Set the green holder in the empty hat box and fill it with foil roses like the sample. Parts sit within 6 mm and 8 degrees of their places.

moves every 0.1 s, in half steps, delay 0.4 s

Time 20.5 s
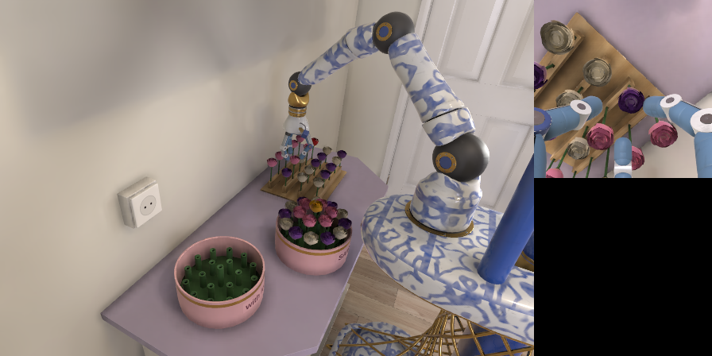C531 R531637521499600499405499530044t500470646i526515646m474515646e579530473

R518546563502506501500
R511546537
R505528515
R500510504
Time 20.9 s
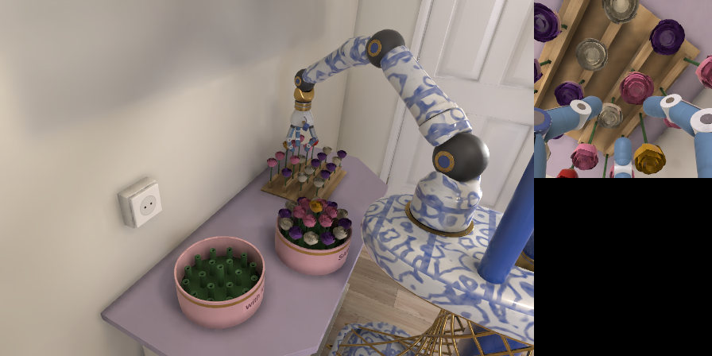C531 R538640542500600499411501546044t500470646i526515646m474515646e580542483

hold
R499500497
R499502497
R499512491
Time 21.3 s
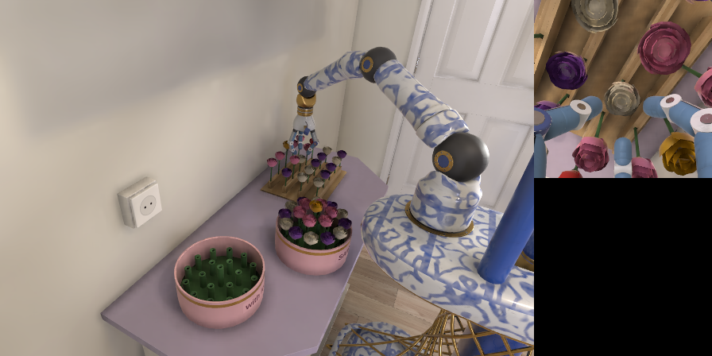C531 R541649552500600499413500548044t500470646i526515646m474515646e579552489

R500526485
R501534487
R500536494t500502500i498499500m502499500
R501526498t500508500i496498500m504498500
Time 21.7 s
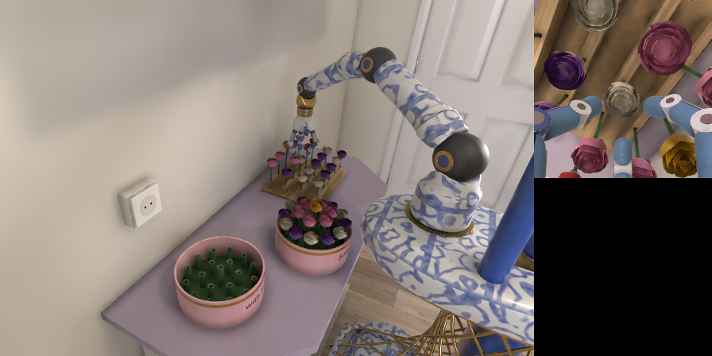C531 R541649552500600500412500548044t500470646i526515646m474515646e579552489

R500512500t500509500
Rt500504500i496498500m504498500
Rt500503500i496498500m504498500
R500500500i496497500m504497500
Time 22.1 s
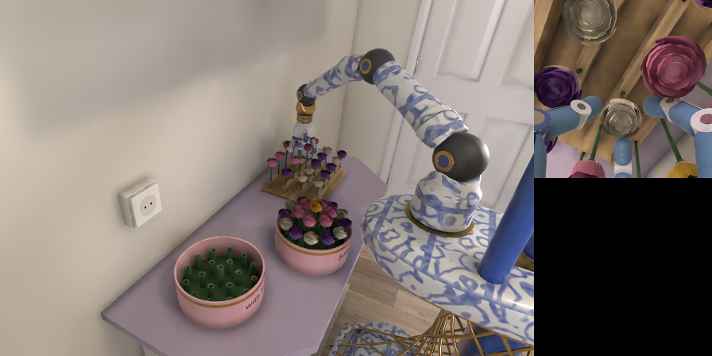C531 R541656549500600500412500548044t500470646i526515646m474515646e579554490

Ri497498499m503498499
Rt500504498i495497497m505497497
hold
Ri496498498m505498498
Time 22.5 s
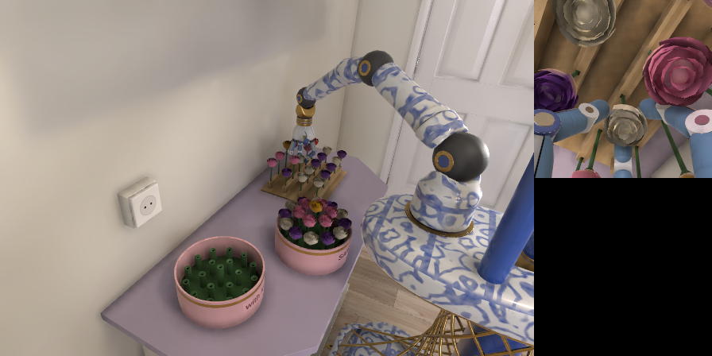C531 R541657550500600500412500548033t500477646i522513647m478513647e578555490

R500502500
Rt500503499
R500500500
hold
hold
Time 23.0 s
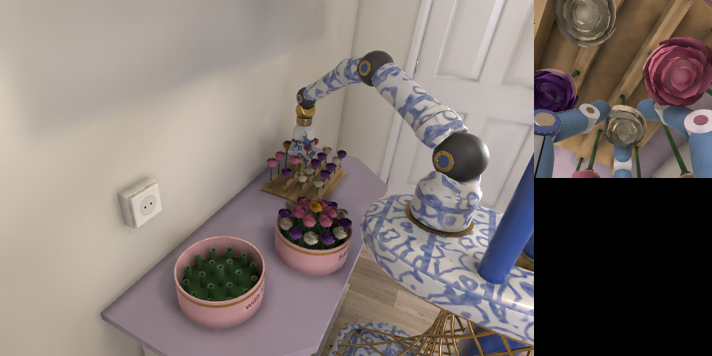C531 R541657549500600500412500548031t500478646i521512646m479512646e578555490

R500482500
R500460500
R500430500
R500406500
R500394500
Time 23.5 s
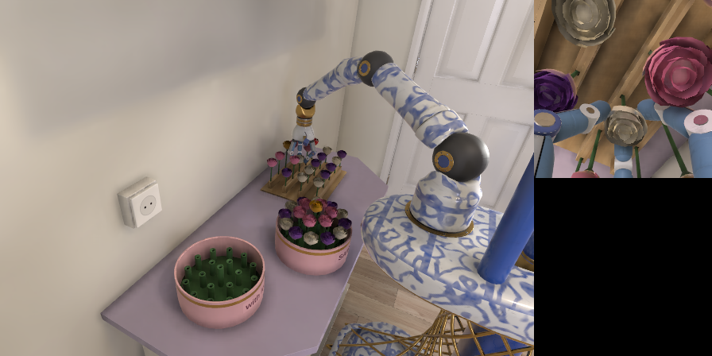C531 R541657549500600500412500548030t500478646i521512646m479512646e578555490

R498396495
R488412476m503497499
R474430451
R460452426
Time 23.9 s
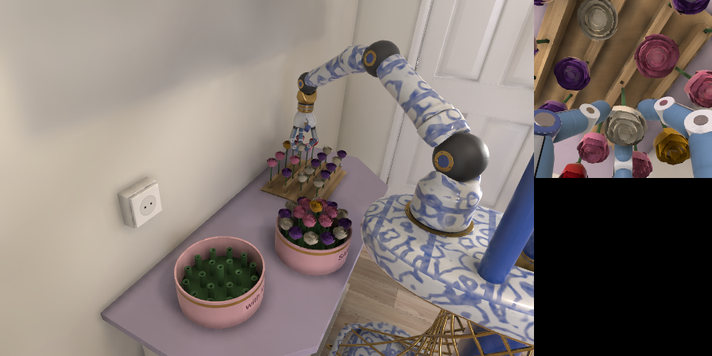C531 R541641550500600500412500548030t500478646i521512646m480512646e580547487

R450466409
R447476400500498500500
R448482398
R449488396498498499500
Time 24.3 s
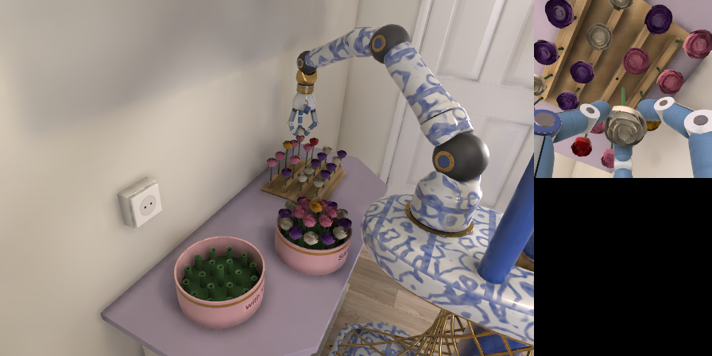C531 R537624543500600501412500548030t500478646i520512646m479512646e581537480

R449492396
R449494396
R451496395498498499500
R452498393
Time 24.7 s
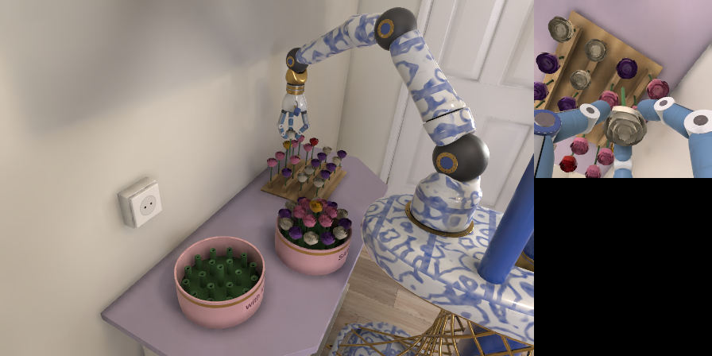C531 R526620522500600501412499547030t500478646i520512646m479512646e578527468

R452500393e489488463
R454500394499498502500
R456502394
R454504394498498499500
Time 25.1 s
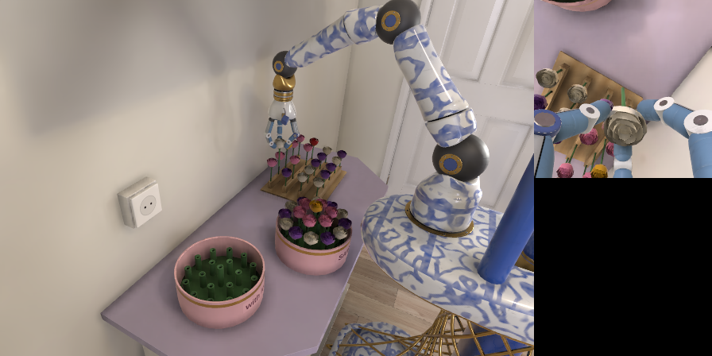C531 R515619500500600501411500546030t500478646i520512646m479512646e575521458

R455506392498498499500
R457506392
R459506391
R459508391498498499500
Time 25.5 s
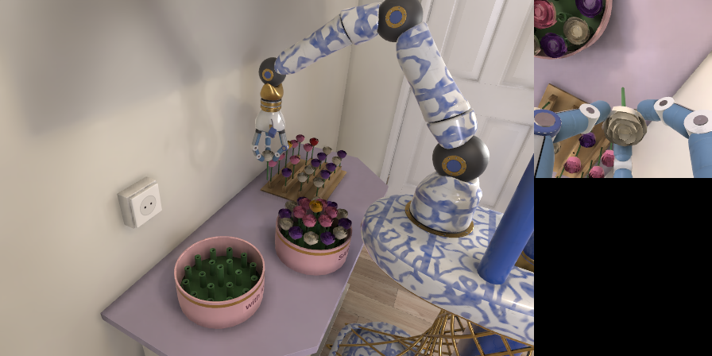C531 R505619477500600501411499545030t500478646i520512646m479512646e572519450

R459510391
R461510392500498500500
R462510390499498502500
R464512391
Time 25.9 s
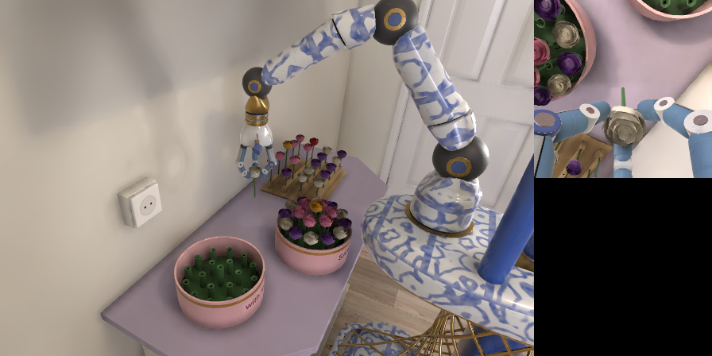C531 R496620454500600501411500545030t500478646i520512646m479512646e566519442

R464512391499498502500
R465514392
R466516390500498500500
R468518391
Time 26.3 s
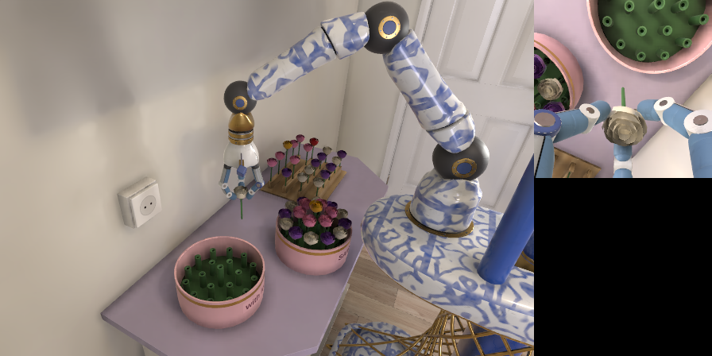C531 R488623434500600501410500544030t500478646i520512646m479512646e560522433

R468520391499498502500
R469524393497498501500
R471528398
R479532423
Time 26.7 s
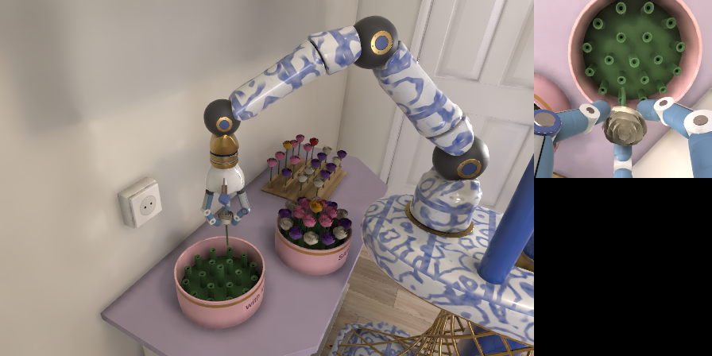C531 R479626409501600501409500542030t500478646i520512646m479512646e552528423

R488534450
R494522478
R498508493
hold
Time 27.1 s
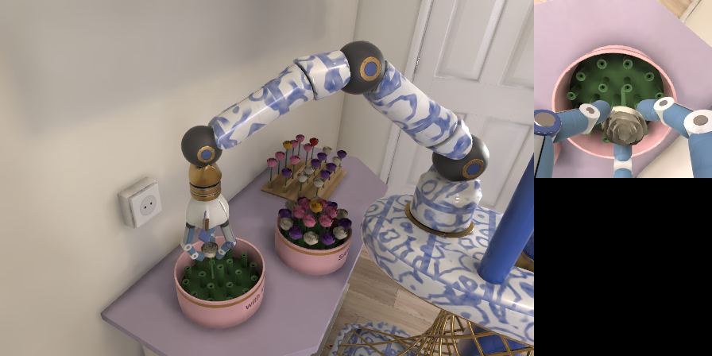C531 R473632387501600500409501542030t500478646i520512646m479512646e544537412

hold
Rt500504499i498498500
hold
hold
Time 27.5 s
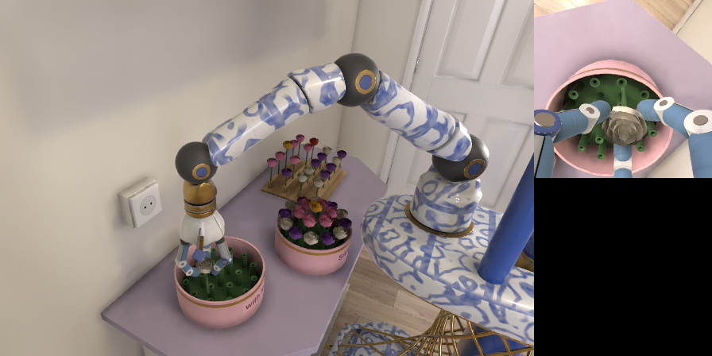C531 R471635382500600500409500542030t500478646i520512646m479512646e542542408

R499498502i497497499
hold
hold
hold
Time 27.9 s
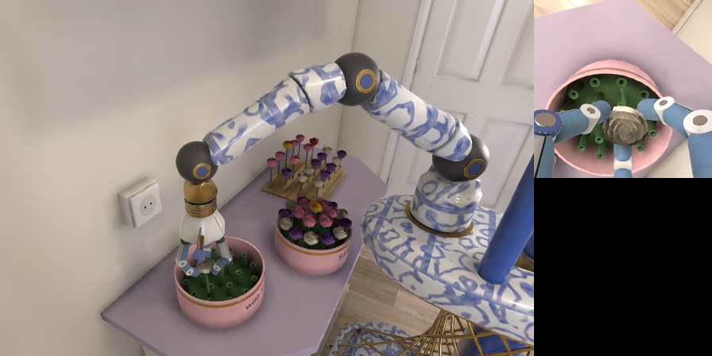C531 R472635382500600500409500542030t500479646i521512646m479512646e542542408

R503520499
R504540500
R503550499
R502552501
R501554503i496499498
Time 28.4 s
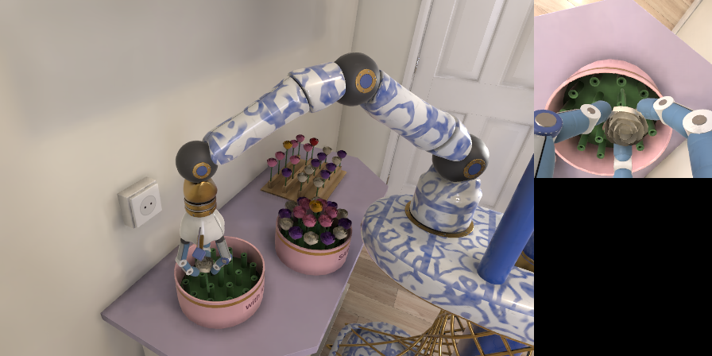C531 R471635382500600500409500542030t500479646i521511646m479512646e542542408

R501554503t500502499i497499499m502498499
R500538500t500501500i499500500m501499500e488520502
R500520500t500499500i501500500m500501500e494512504
R502506501t500499500i502500500m499501500e497504503
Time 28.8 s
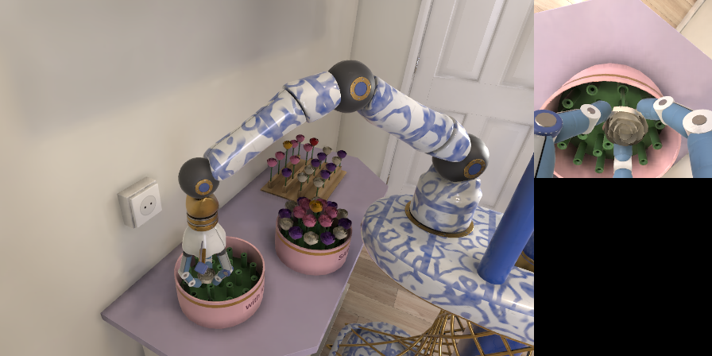C531 R472643382500600500409500542030t500479646i521511646m479512646e539546408

Rt500498500i502501500m498501500
Rt500497500i503501500m497501500
Rt500494500i504503500m496502500
Rt500494500i503502500m497502500
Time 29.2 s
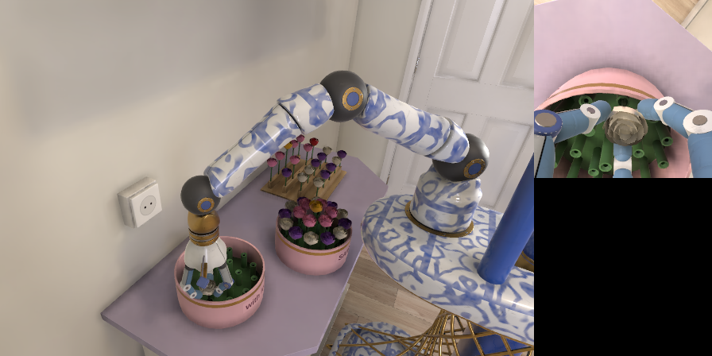C531 R472653382500600500409500542031t500478646i521512647m479512646e537550408

R500496500
R500476500
R502456505t500499500
R518446526502498501500
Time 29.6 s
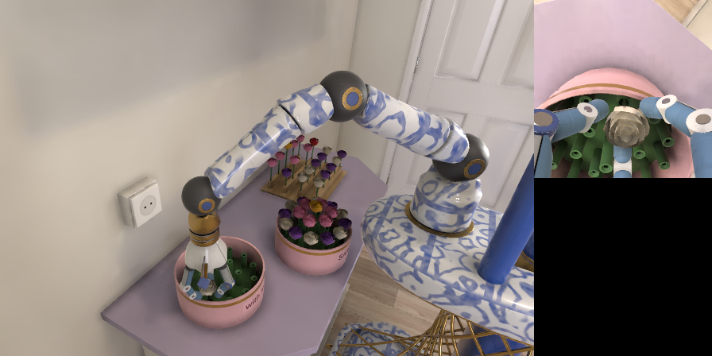C531 R472653382500600500409500542037t500475646i524513646m476513646e537550408

R534452550500496500500
R547460572500492500500
R553472588501488498500
R557482594501486498500
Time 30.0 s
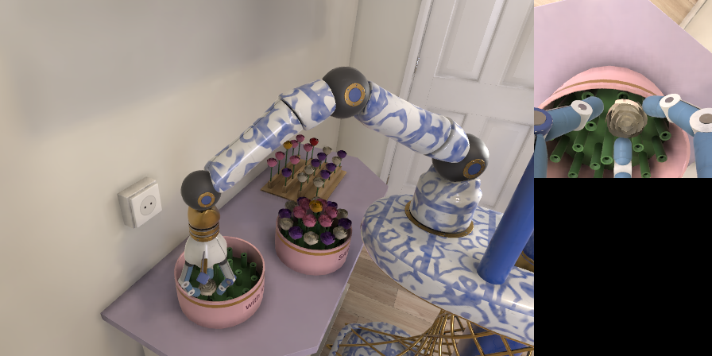C531 R472649383500600500409500542043t500471646i526514647m474515646e538547408

R560486597501486498500
R560490599501486498500
R558494598501486498500
R556496598501486498500
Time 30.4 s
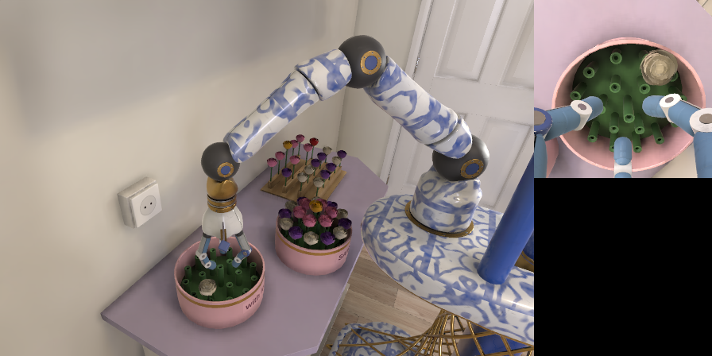C531 R481641396499600500407499536043t500470646i526514647m474515646e546534417

R555496599501486498500
R555498599501484498500
R553500599500484500500
R553502600500486500500
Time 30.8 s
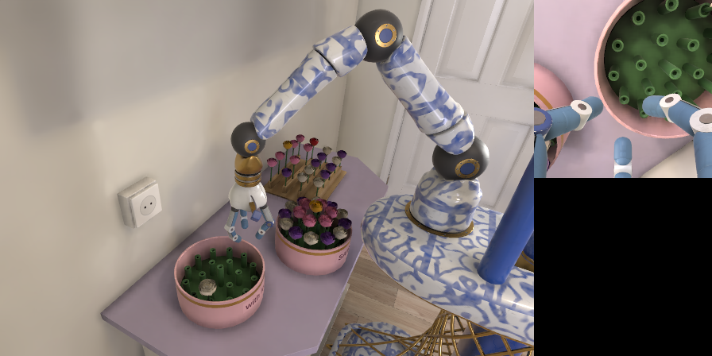C531 R494639417499600500404499526043t500470646i526514647m474515646e556524428

R555502601503486499500
R553502600503486499500
R552502602501486498500e536498551
R551504604501486498500
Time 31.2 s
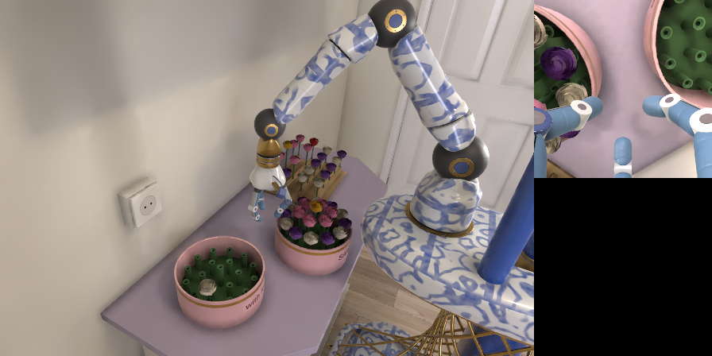C531 R506638437499600500401499515043t500470646i526514647m474515646e565519438

R550506602500486500500
R548506601502486501500
R547506603502484501500
R547508603501484498500
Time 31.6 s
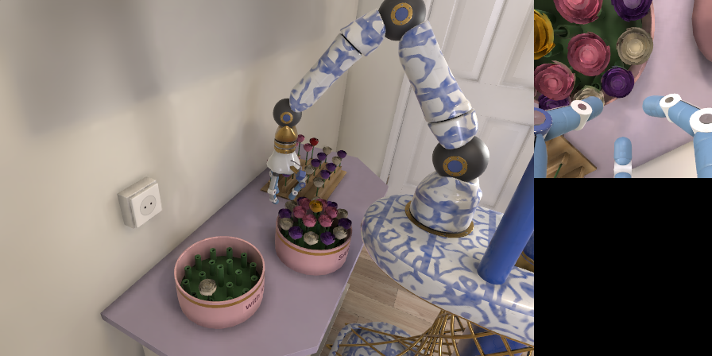C531 R518639459500600500400500505043t500470646i526514647m474515646e573518448

R547508603501486498500
R547508603502486501500
R545508604502486501500
R543510603503486499500
